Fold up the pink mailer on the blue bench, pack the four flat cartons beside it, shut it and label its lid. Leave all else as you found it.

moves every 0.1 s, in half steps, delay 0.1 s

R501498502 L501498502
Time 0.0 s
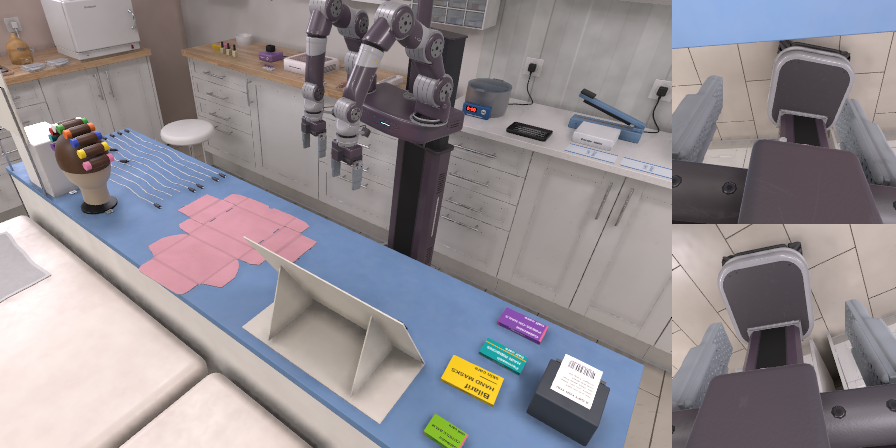C535 R482685637500600499441500580094e494561651 L512674558501600501441500581094e542558582

B502498502
B509491509
B518482517
B527473526
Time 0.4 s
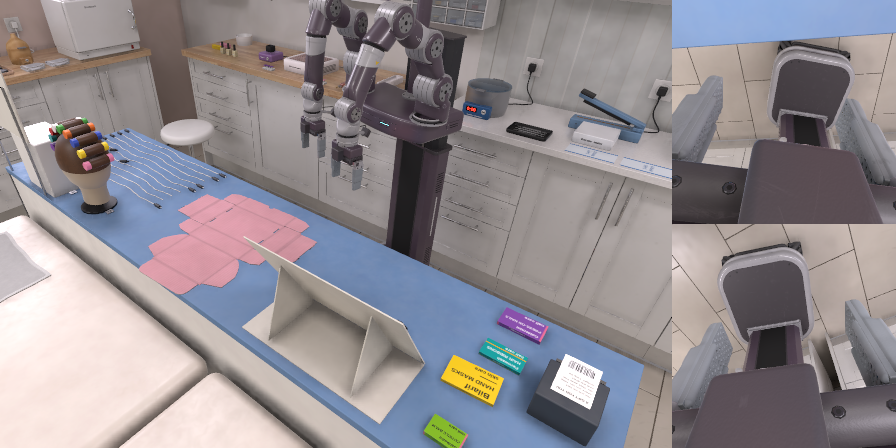C535 R480685636499600500439500579094e492561650 L512673557500600501439500580094e541559582

B534466533
B541460539
B545457543
B548455546
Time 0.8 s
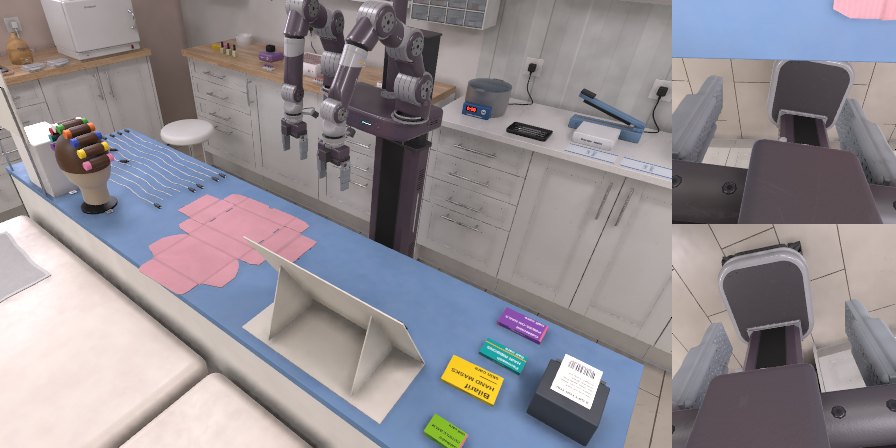C535 R459685629500600499431500572094e469561644 L499673554500600501431500572094e526559582

B548454546
B547455545
B544458542
B538464536
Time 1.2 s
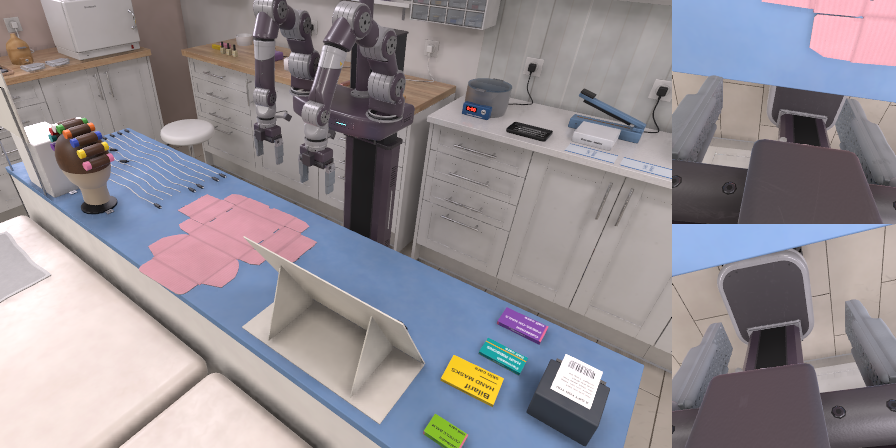C535 R439685619500600499423500563094e450561636 L488674549501600501423500564094e513559580

B530470529
B522478522
B513487513
hold
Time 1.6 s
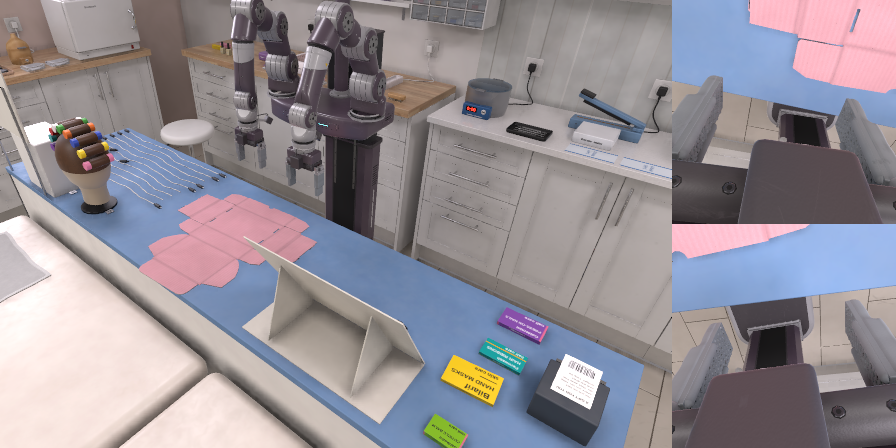C535 R426685611500600499418500557094e435561628 L480674546501600501418500557094e503558578

hold
hold
hold
hold
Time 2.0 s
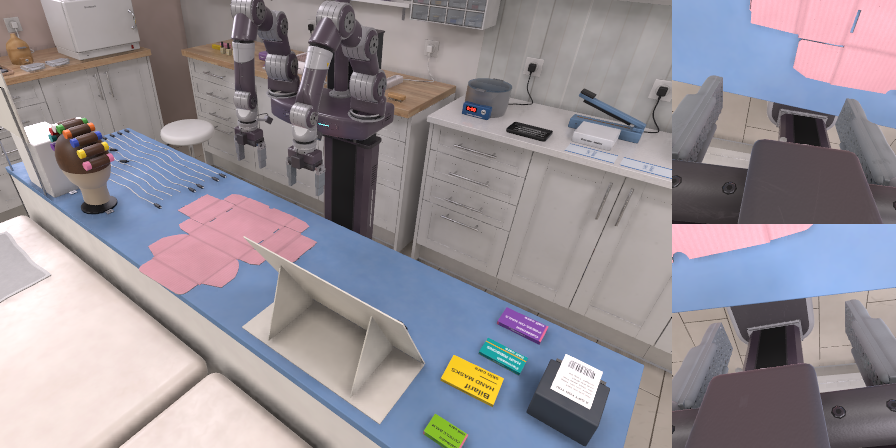C535 R427685611500600499418500557094e433561628 L481673546500600501418500557094e502558578

hold
hold
hold
hold
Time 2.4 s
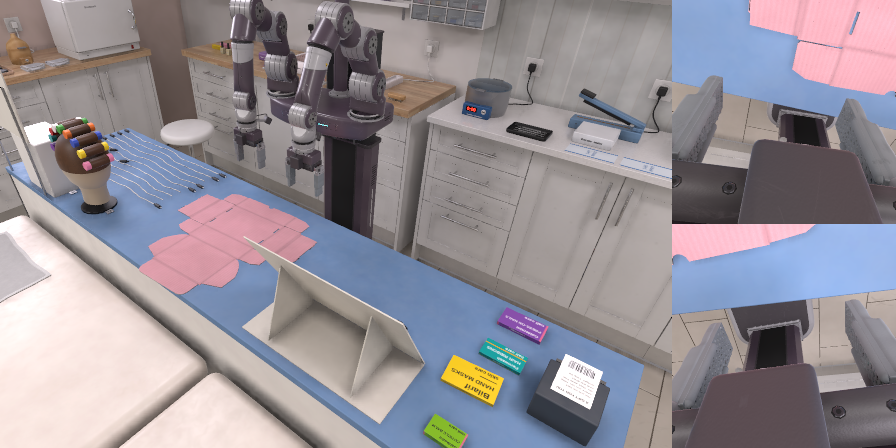C535 R426685610500600499418500557094e433561627 L480674545500600501418500557094e501559578

R501506502e499508498 L501506502e499508498
R501520502e499522498 L500520500e499522498
R501536502e499538498 L501536502e499538498
R500548500e498548496 L501548502e497548497
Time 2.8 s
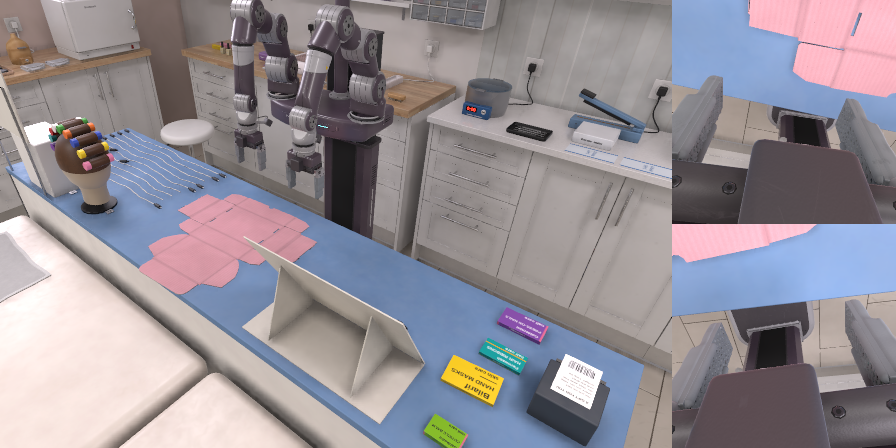C535 R426688610500600499418500557094e433563627 L480677545500600501418500557094e501560578

R501554502e497554493 L501554502e496552495
R501550502e498550496 L501548502e497548497
R501542502e500544500 L501540502e500544500
R501538502e501542502 L502540504e501542502
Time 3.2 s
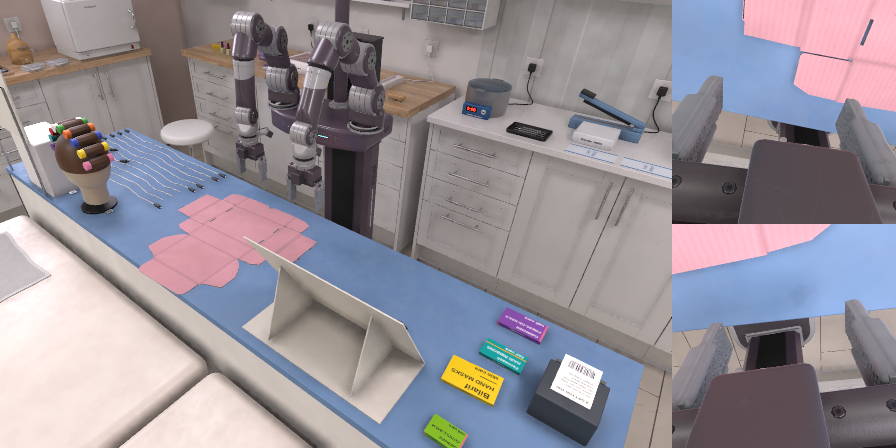C535 R426699610500600500418500557094e433573626 L480687545500600501418500557094e501571577

R501538502e501542502 L502540504e501544502
R501530502e504534509 L501528502e502536506
L500512500e502520506
hold
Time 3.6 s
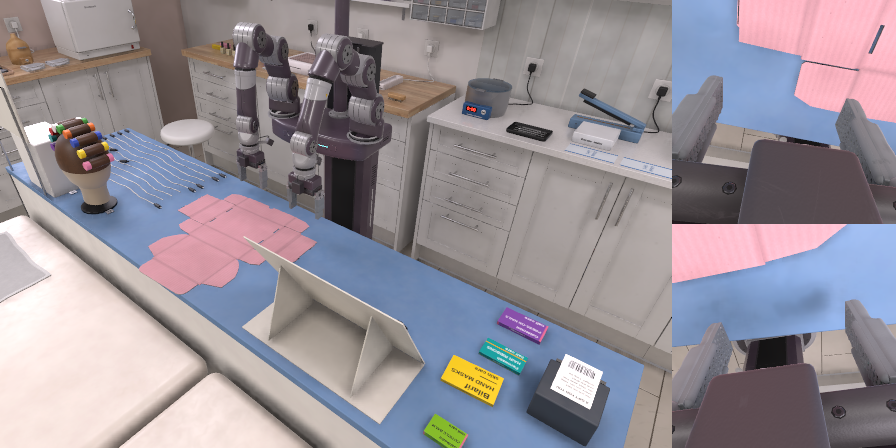C535 R426707610500600499418500557094e434582628 L480695545501600501418500557094e502580578

hold
hold
hold
E498502
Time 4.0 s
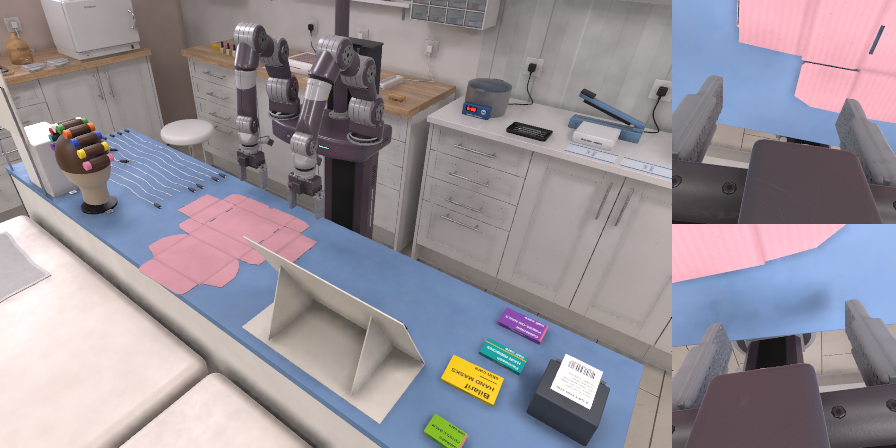C535 R426706610500600499418500557094e434582628 L480695545500600501418500557094e501580578

E486517
E466541
E451559
E452558
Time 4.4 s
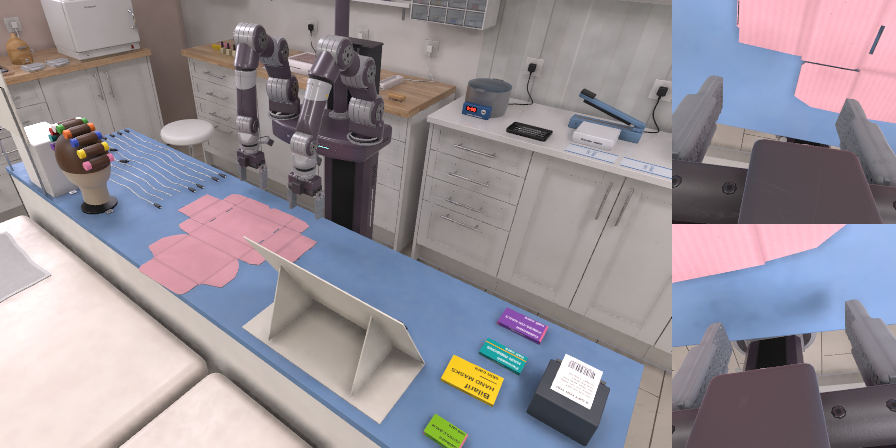C535 R426706610500600499418500557094e434582628 L480695545500600501418500557094e501580578

hold
hold
hold
hold
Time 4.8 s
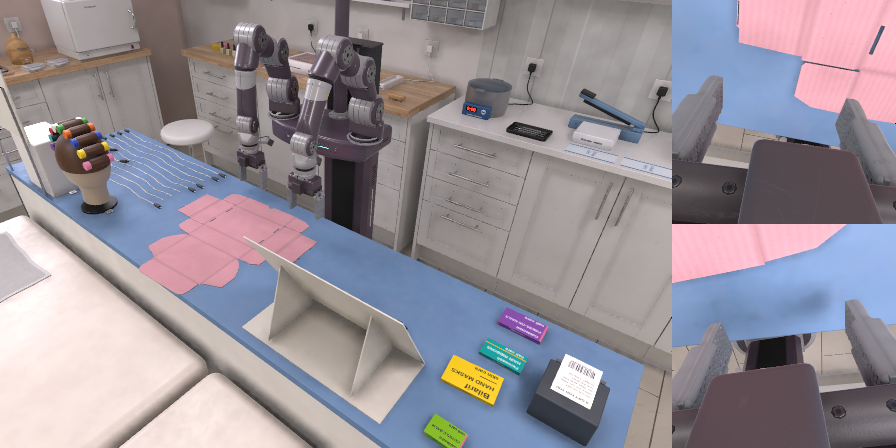C535 R426706610500600499418500557094e434582628 L480695545500600501418500557094e501580578

hold
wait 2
R466492475497500502460 L489498476497500502460
R432484450495500503460 L476500451493500505460
R414482438493500505460 L470500438492500506460
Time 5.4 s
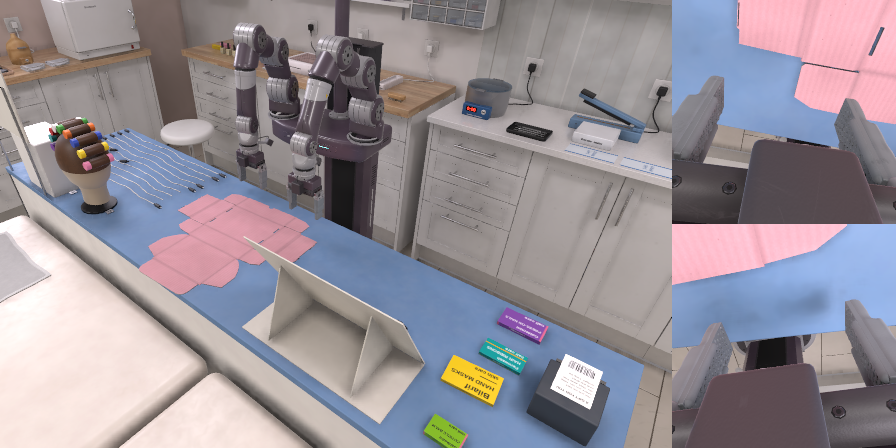C535 R424706609499600499418500557091e432582628 L480695544500600500418500557077e501580577

R417482438493498505460 L470500438492498506460
R417480438493498505460 L470498438492498506463
R417478438493500507478 L473500439490500507500
R415480439493500507500 L471502440490500507500
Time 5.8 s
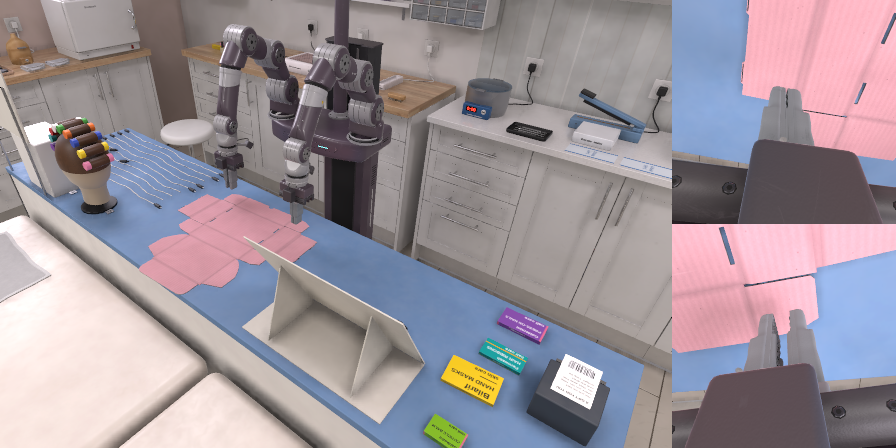C535 R406702596497600494417501556012e425583628 L473695530496600495417500556000e499585572

R417480438492500506500 L471506440492500506500
R415482437492500506500 L468512442493500505500
R417488436492500506500 L466520446493500505500
R425504433495500506500 L466530453
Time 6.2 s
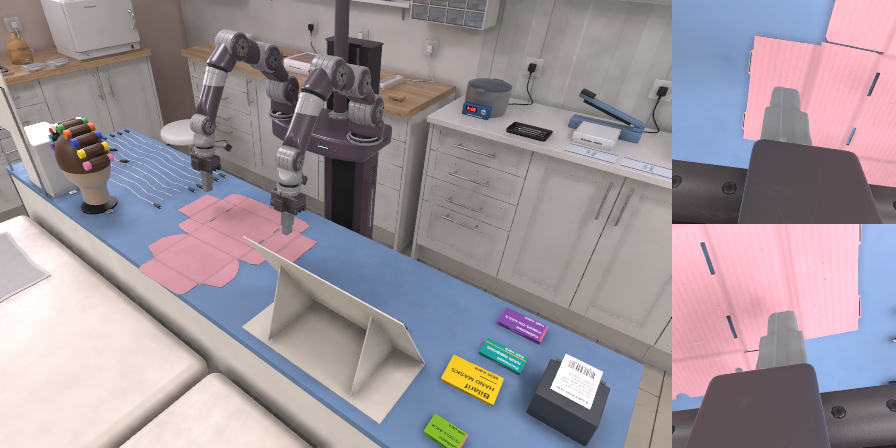C535 R387698581493599489417501556000e416590625 L466697516492599490417500556000e496594565

R434522429496500505500 L466538460494500502500
R451548429 L466546468
R470562438497500502500 L469546475
R487546463 L481530486
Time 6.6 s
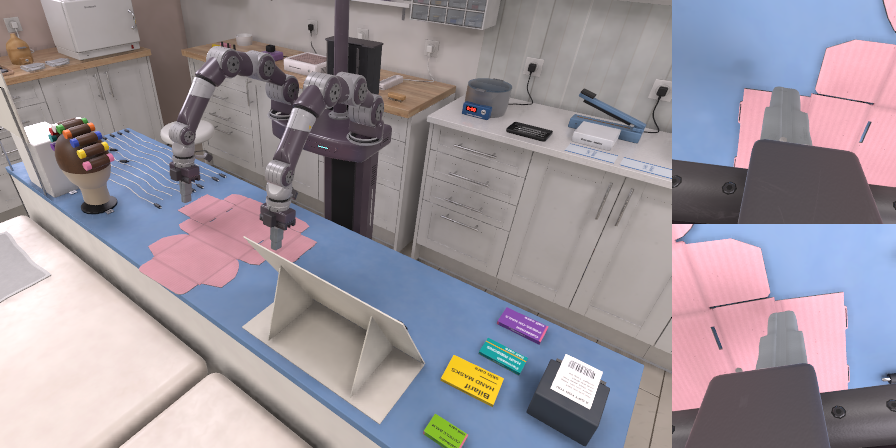C535 R375703568491599487417500556000e411601618 L459705509492599487417500556000e492603561

hold
hold
hold
hold
